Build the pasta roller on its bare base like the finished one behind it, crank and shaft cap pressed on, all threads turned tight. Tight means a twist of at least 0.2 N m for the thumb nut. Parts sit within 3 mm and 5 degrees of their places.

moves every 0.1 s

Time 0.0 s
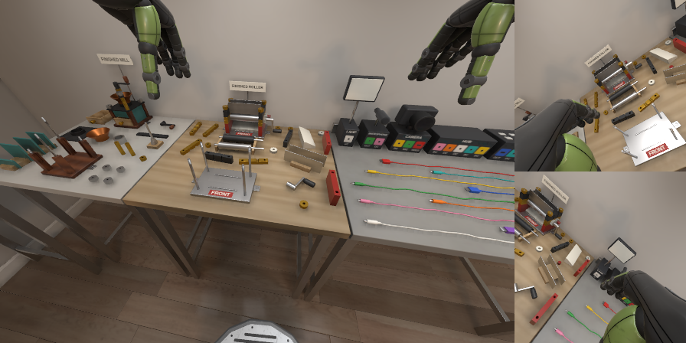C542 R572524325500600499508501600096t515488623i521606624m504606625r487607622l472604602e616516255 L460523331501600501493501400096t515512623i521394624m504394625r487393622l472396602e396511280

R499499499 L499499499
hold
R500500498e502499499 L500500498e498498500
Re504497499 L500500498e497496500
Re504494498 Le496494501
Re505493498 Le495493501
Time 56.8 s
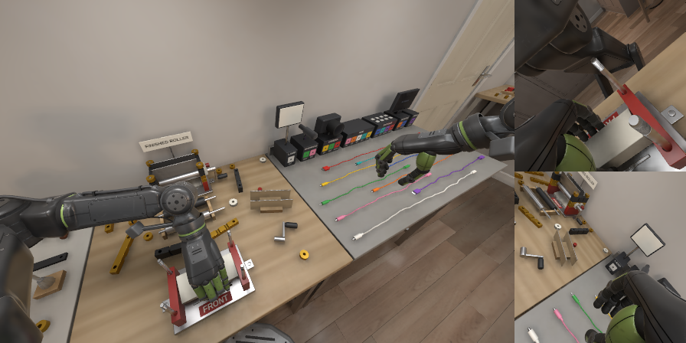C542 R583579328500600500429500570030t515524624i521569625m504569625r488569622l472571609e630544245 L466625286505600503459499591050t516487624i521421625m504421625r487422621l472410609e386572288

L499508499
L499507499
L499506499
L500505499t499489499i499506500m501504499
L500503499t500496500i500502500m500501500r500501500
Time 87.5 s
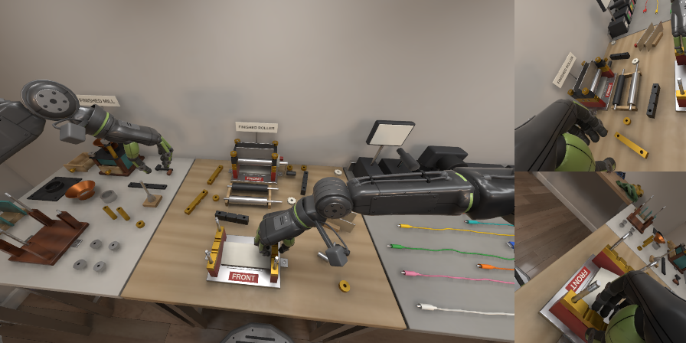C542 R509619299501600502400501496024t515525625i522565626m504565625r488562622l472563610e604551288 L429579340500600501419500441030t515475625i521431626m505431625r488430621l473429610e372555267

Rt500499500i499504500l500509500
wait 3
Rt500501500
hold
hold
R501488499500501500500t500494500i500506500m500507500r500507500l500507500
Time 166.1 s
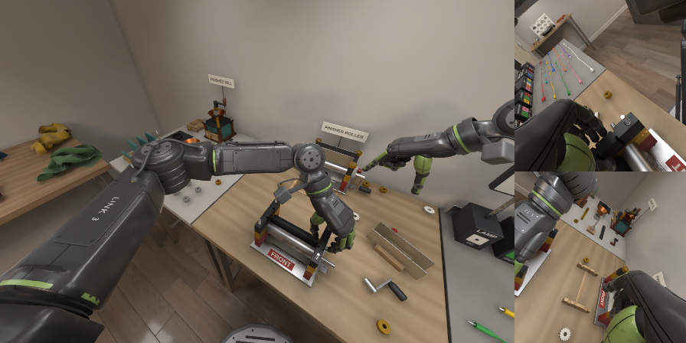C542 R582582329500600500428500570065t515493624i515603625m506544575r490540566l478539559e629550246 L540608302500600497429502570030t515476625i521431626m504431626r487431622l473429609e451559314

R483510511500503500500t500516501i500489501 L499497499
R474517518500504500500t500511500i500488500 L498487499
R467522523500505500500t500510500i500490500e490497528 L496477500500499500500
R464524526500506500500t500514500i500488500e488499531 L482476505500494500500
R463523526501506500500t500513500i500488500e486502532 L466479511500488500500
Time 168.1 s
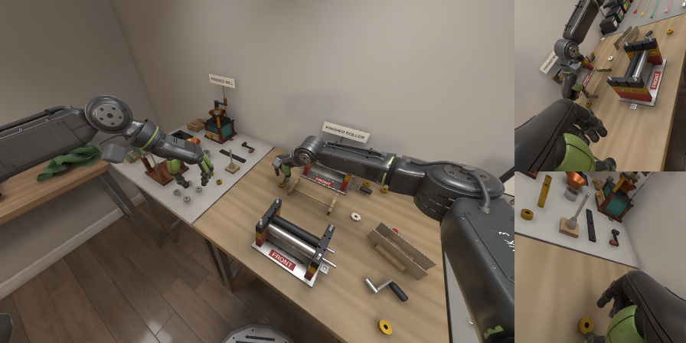C542 R522626375500600499457501590023t515521624i515573625m506544575r490540566l478539559e586561299 L454584331501600500405501469030t515476625i521431626m504431626r487431622l473429609e377549277

L452490516500482501500e486498475
L454491515500483501500
L458492514500484501500
L467493511501488501500
L478495507501492501500
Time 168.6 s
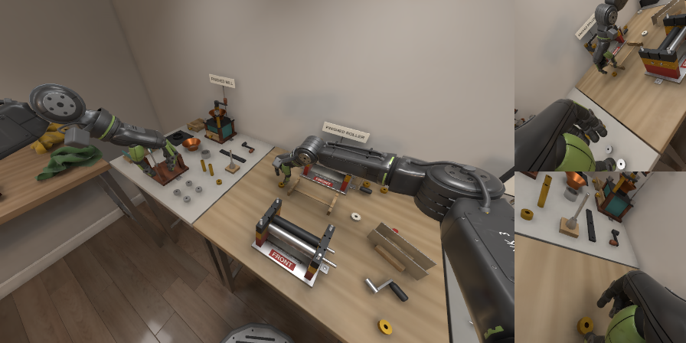C542 R523626375500600500457500590023t515521624i515573625m506544575r490540566l478539559e586561299 L431580339501600500418501443030t515476625i521431626m504431626r487431622l473429609e371549265

L490497503500496501500
hold
hold
hold
hold
L502498498
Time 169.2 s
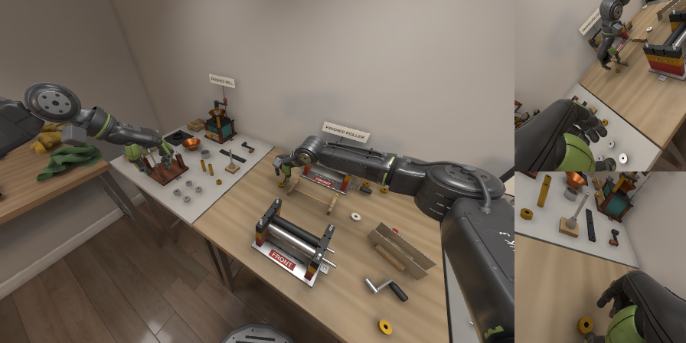C542 R523626375500600500457500590023t515521624i515573625m506544575r490540566l478539559e586561299 L429580339500600500419500442030t515476625i521431626m504431626r487431622l473429609e371549265

R502498499 L503499498
L503499499
hold
hold
hold
R501507498
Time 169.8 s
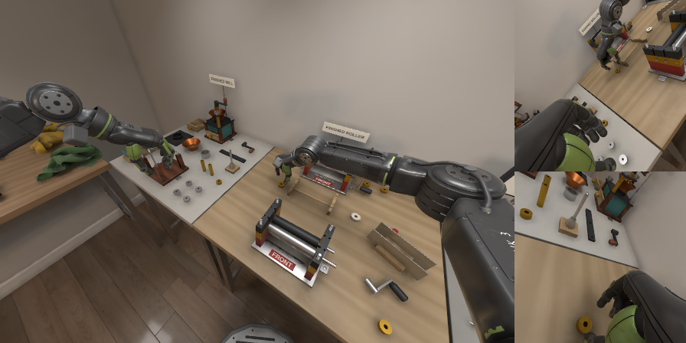C542 R523626375500600500457500590023t515521624i515573625m506544575r490540566l478539559e586561299 L430580339500600500419500442030t515476625i521431626m504431626r487431622l473429609e371549265

R502515498
R502517499
R501515500t500505500i500496500
R501513499
R501510498i500496500
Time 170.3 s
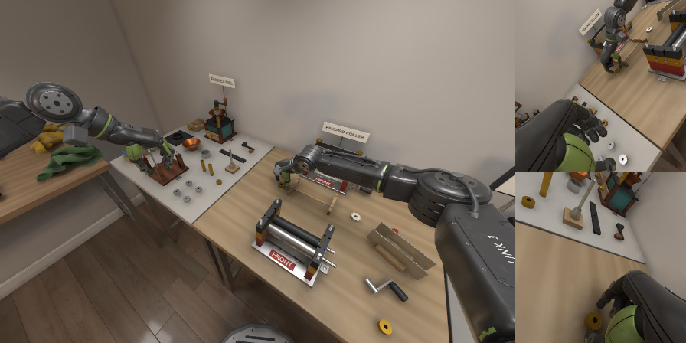C542 R523634375500600499456501590018t515524624i515571625m506544575r490540566l478539559e585566299 L430580339500600500419500442030t515476625i521431626m504431626r487431622l473429609e371549265

R501505498t500504500i500496500
Rt500503500i500496500
Rt500504500i500496500
Rt500504500i500496500
Rt500501500i499500500
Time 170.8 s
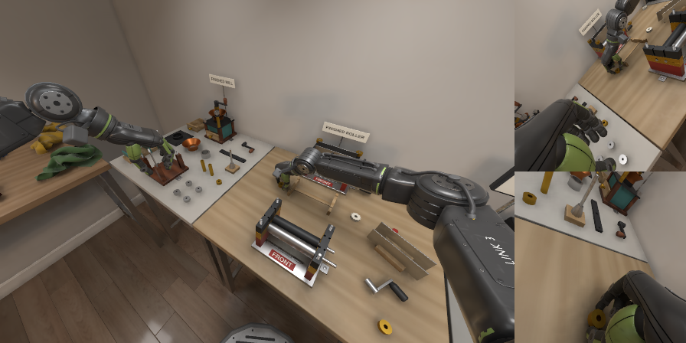C542 R523636374500600500456500590012t515528624i516566626m506544575r490540566l478539559e585567299 L430580339500600500419500442030t515476625i521431626m504431626r487431622l473429609e371549265

Rt500503499i500496499m500500499
Rt500507498i501492498m500500497r500500498l501500498
Rt500509497i501490497r500500497
R501497499t500510497i501490497m500500497l501500497
R501488499i501490497m500500497r500500497
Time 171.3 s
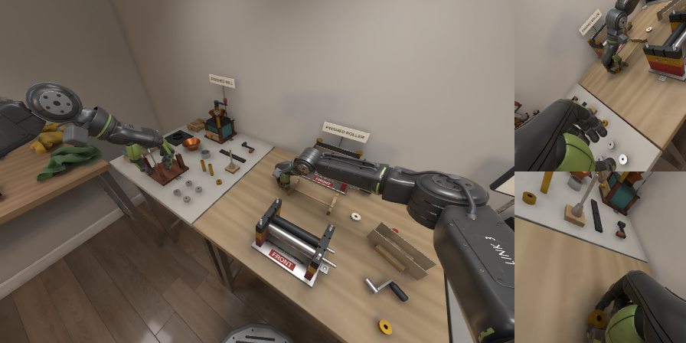C542 R523636374500600500457501590010t515529624i515565625m506544572r490540563l479539557e585567299 L430580339500600500419500442030t515476625i521431626m504431626r487431622l473429609e371549265

R500478497t501511498m500500497r500500497l500500498e502487501
R498470487m500500497l500500498e509481498
R495466475i502490497m500500497r500500497l500500498e513480496
R494465466m500500497l500501498e518480492
R492464461t500511497m500500497r500501497l500501498e517480492
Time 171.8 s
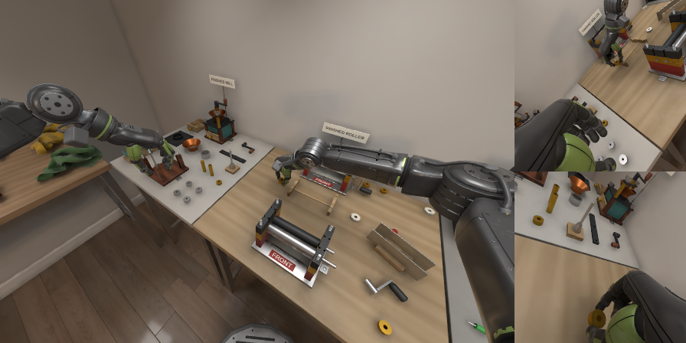C542 R521620366500600500457500590010t515529624i516565625m507544567r490540559l479540554e592558296 L430581339500600500419500442030t515476625i521431626m504431626r487431622l473429609e371549265

R492465459e515480491
R491463460m500500497l500501498
R491466459m500501498r499501499
R491465459
R491471458
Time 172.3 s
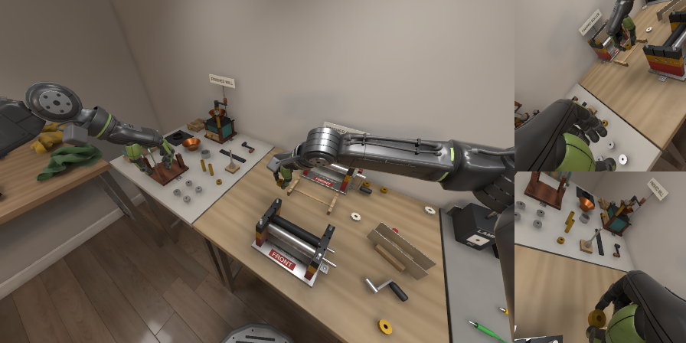C542 R516601344500600500457500590010t515530624i516565625m507545563r490541557l478541551e598547292 L430580340500600500419500442030t515476625i521431626m504431626r487431622l473429609e371549265

R492480460r500501499e502484496
R494494470
R497506483
R499508492
hold
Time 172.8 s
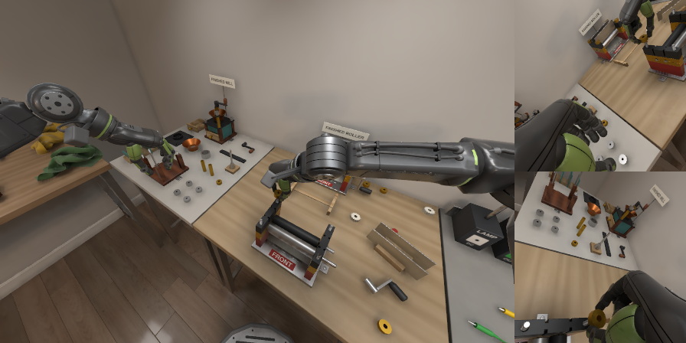C542 R513599331500600500457500590010t515530624i516565625m507545563r490542556l478541551e599544291 L430581340500600500419500442030t515476625i521431626m504431626r487431622l473429609e371549265

R501499499
L501498498
hold
R501501498
R501503498
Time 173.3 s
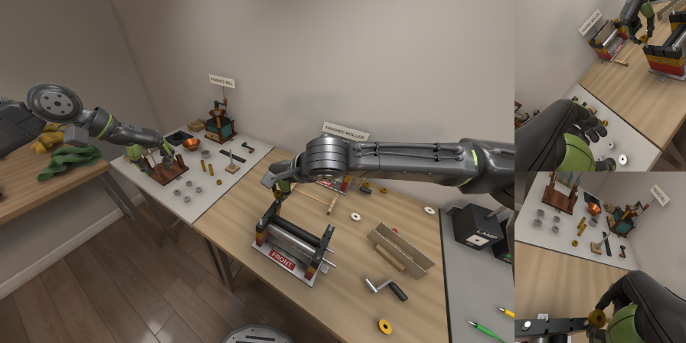C542 R513599331500600500457500590010t515530624i516565625m507545563r490542556l478541551e599544291 L430580340500600500419500442030t515476625i521431626m504431626r487431622l473429609e371549265

R501504498
R500504499
R500505499
R501505499
R501504499500500500500
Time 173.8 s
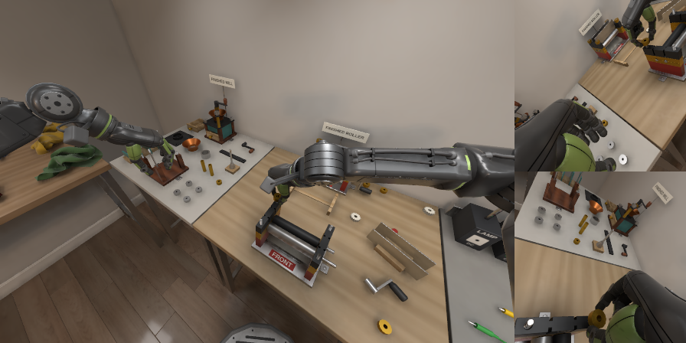C542 R513602331500600499457501590010t515530624i516565625m507545563r490542556l478541551e599546291 L430580340500600500419500442030t515476625i521431626m504431626r487431622l473429609e371549265

R501504499
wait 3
Rt501505499i501495499
Rt500499500i500499500
Rt500498500i500502500
Rt500496500i500504500
Rt500488500i500511500m500499503r500499502l500499502
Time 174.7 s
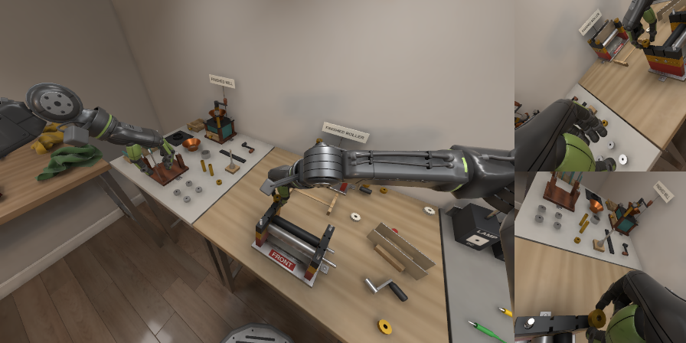C542 R513604331500600499457501590014t515527624i516567625m507545563r490542556l478541551e599547291 L430580340500600500419500442030t515476625i521431626m504431626r487431622l473429609e371549265

Rt500486500i500513500m500499506r500497503l500499504
Rt500490500i499509500r500499506l500499503
Rm500500506r500499504l501499505
Rm500500505r500500503l501499504
Rm500500504r500500502l501499504
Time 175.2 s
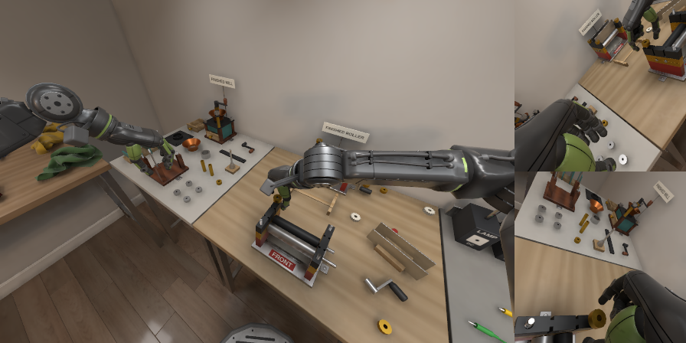C542 R513604331500600499457501590032t515515624i515579625m507544571r490540562l479539557e599547291 L430580340500600500419500442030t515476625i521431626m504431626r487431622l473429609e371549265

R504499499m500500503r500500502l500500502
R509499498r500500502
R512499496r500500502l500500501
R513499493r500500502
R512499489
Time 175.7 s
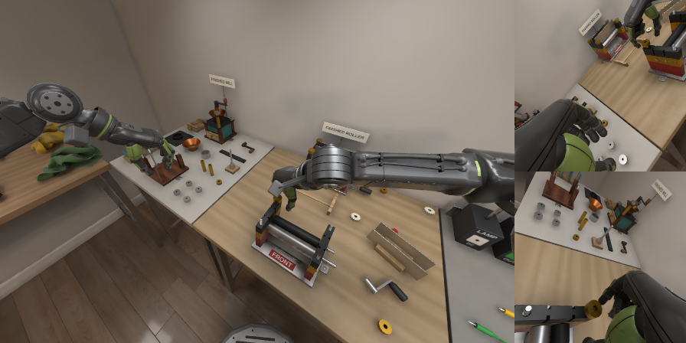C542 R517604329500600499457501590032t515514624i515579625m507544574r490540565l478539560e603547289 L430580340500600500419500442030t515476625i521431626m504431626r487431622l473429609e371549265

R510499487
R506499486
R502499484
R497499484i502496500
R491499485i503493500e493497505
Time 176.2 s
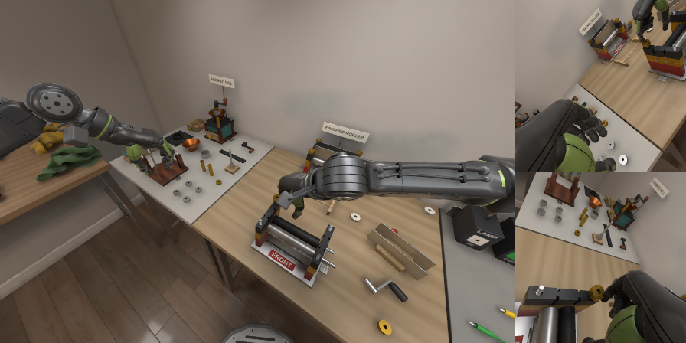C542 R520604323501600500458500591035t515514624i512586625m507544574r490540566l479539560e606548285 L430580339500600500419500442030t515476625i521431626m504431626r487431622l473429609e371549265

R485499487i504491501e490496508
R480499490i504490501
R477500495i504491500
R475500501i504496500
R487501512i502506501
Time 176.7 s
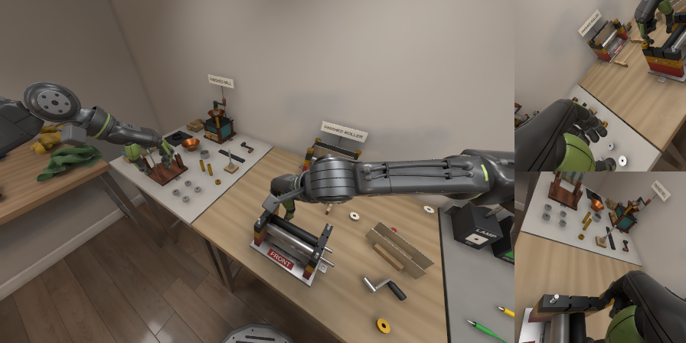C542 R513603322500600500458500591027t515514624i517569624m507544574r490540566l479539560e600546291 L429580340500600501419501442030t515476625i521431626m504431626r487431622l473429609e370549266

R500501515i501509501
R510500512i500507500
R515499507i499507500
R517499502i497504500
R515499497
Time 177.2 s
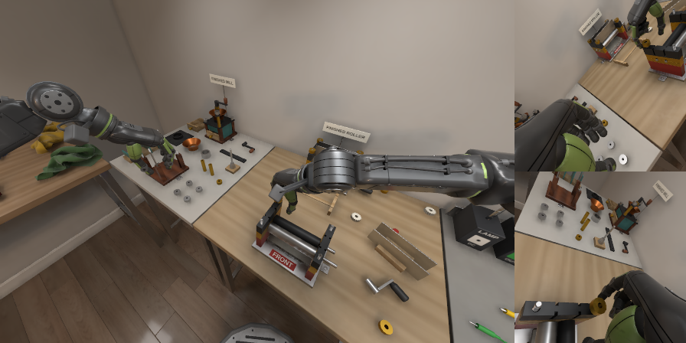C542 R517603327500600499456501590035t515515624i517585626m507544574r490540566l479539560e604547288 L430580340500600500419500442030t515476625i521431626m504431626r487431622l473429609e371549265

R511499492i498495500
R507499488i499494500
R502499486i499494500
R496499486i500492500
R491499487i502492500
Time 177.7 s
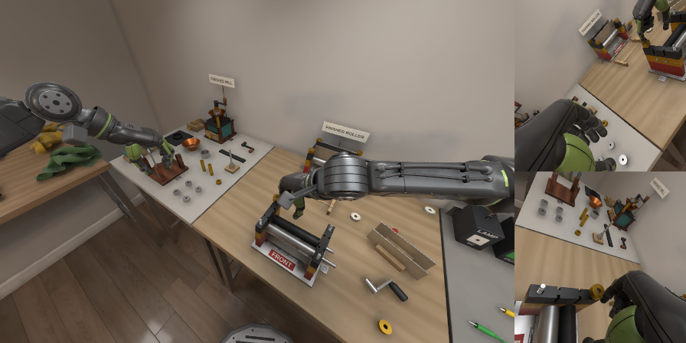C542 R520603323501600500458501591034t515514624i513582625m507544574r490540566l479539560e606547285 L430580339500600500419500442030t515476625i521431626m504431626r487431622l473429609e371549265

R486499489i503493500e488497509
R482500494e486497511
R484500502e487497510
R489500508i501505501
R495500512i500507501
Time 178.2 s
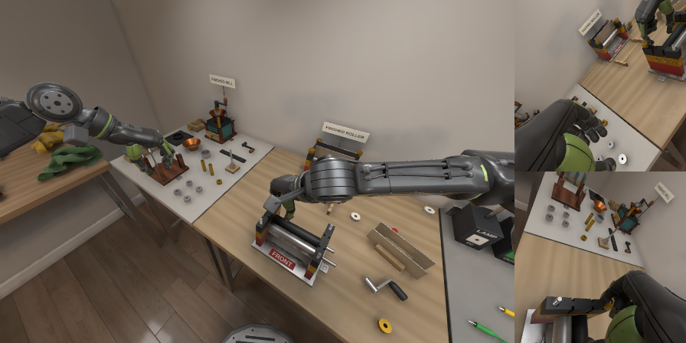C542 R514603322500600499457501590028t515514624i516571625m507544574r490540566l479539560e601546290 L430580340500600500419501442030t515476625i521431626m504431626r487431622l473429609e371549266

R501500513i500509501
R507499512i499510500
R513499510i498511500
R517500506
R516500500
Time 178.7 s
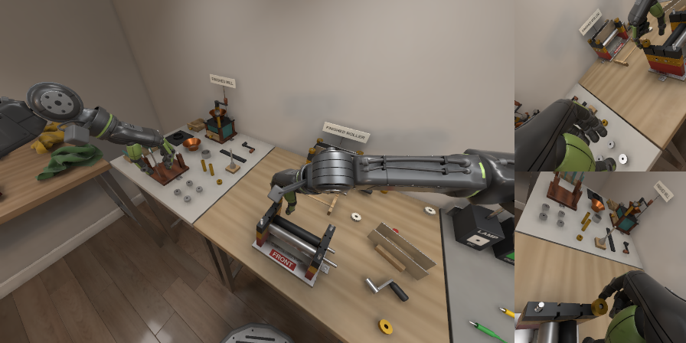C542 R517604327500600499456501590035t515515624i516585625m507544574r490540566l479539560e604547288 L430580340500600500419500442030t515476625i521431626m504431626r487431622l473429609e372549266

R513499494i498497500
R508498489i498496500
R503498487i499495500
R498499487i501494500
R493499488i502493500
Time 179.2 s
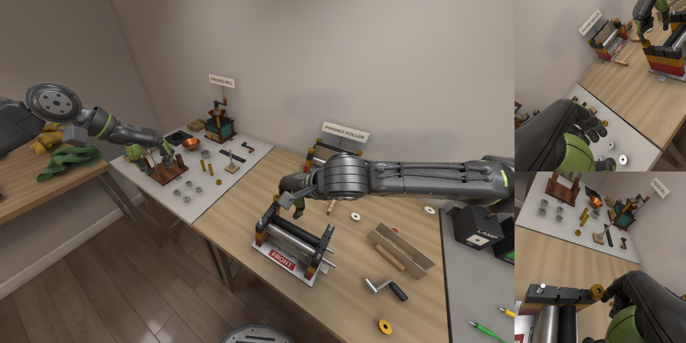C542 R521604323500600500458501591035t515514624i512585625m507544574r490540566l479539560e606547285 L430580339500600500419500442030t515476625i521431626m504431626r487431622l473429609e371549265

R487499489i502492500
R482499492i502495500
R482500499i502501500
R486500506i502505500
R492500511i501507501
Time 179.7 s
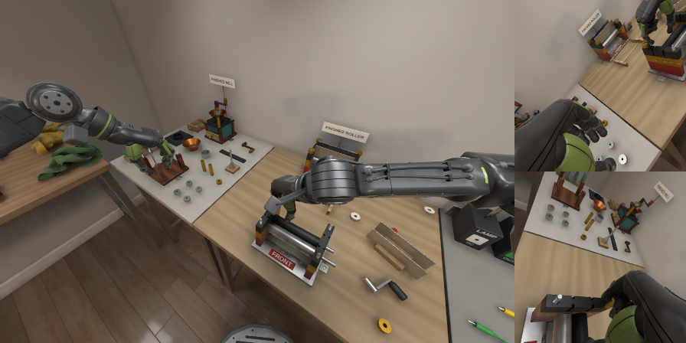C542 R514603322500600499457501590028t515515624i516571624m507544574r490540566l479539560e602547290 L430580340500600500419501442030t515476625i521431626m504431626r487431622l473429609e371549266

R499500513i500509501e495497503
R506500513i499510501
R511500511i498509500
R516500508i498507500
R516499502i498501500
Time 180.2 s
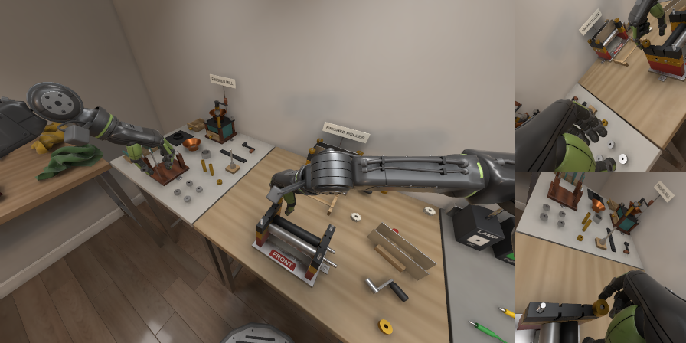C542 R517604327500600499456501590035t515515624i516586625m507544574r490540566l479539560e603547289 L430580340500600500419500442030t515476625i521431626m504431626r487431622l473429609e372549266

R514499495i498497500
R510499490i499496500
R504499488i499494500
R499499487i501493500
R494499487i502492500
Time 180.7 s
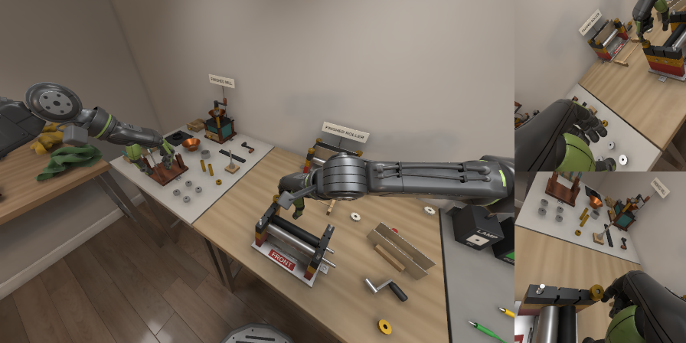C542 R520604323500600500457501590035t515514624i512585625m507544574r490540566l479539560e606547285 L430580339500600500419500442030t515476625i521431626m504431626r487431622l473429609e371549265

R489499488i503492500
R484499491i503494500
R482500498
R485500505i501504501
R491500510i500506501
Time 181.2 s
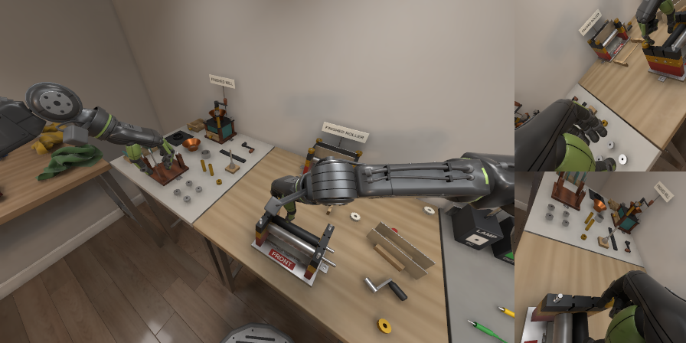C542 R514604321500600499457501590028t515514624i516572625m507544574r490540566l479539560e602547290 L430580340500600500419501442030t515476625i521431626m504431626r487431622l473429609e371549266

R498500512i500507501
R505499513i499508500
R510499511i499508500e503498497
R515499509i498508500e507498494
R517500504e510500492
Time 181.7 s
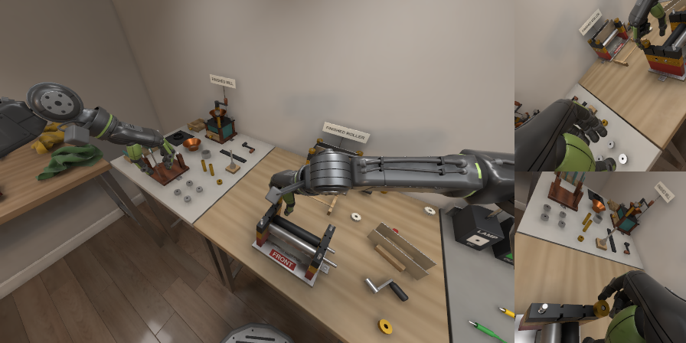C542 R516604327500600499456501590034t515515624i517585626m507544574r490540566l479539560e603547289 L430580340500600500419501442030t515476625i521431626m504431626r487431622l473429609e372549266

R516500498i497498500e509501492
R511499491i498496500e507498493
R506499488i499495500e505499495
R501498487i500495500
R496499487i501494500
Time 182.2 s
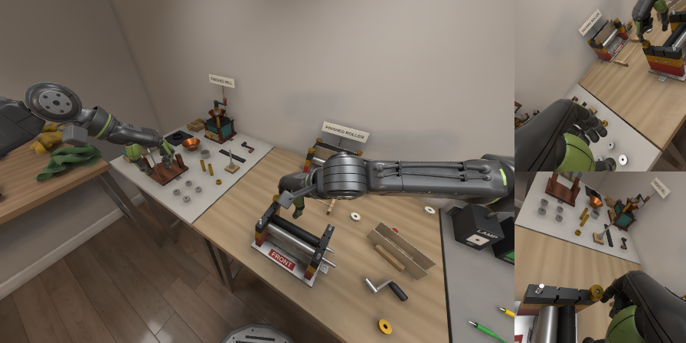C542 R521604323500600499457501590034t515514624i513584625m507544574r490540566l479539560e606547285 L430580339500600500419500442030t515476625i521431626m504431626r487431622l473429609e371549265

R491499488i502493500
R485499490i502494500
R482499496i502498500
R484500503i502503500
R489500509i501506501
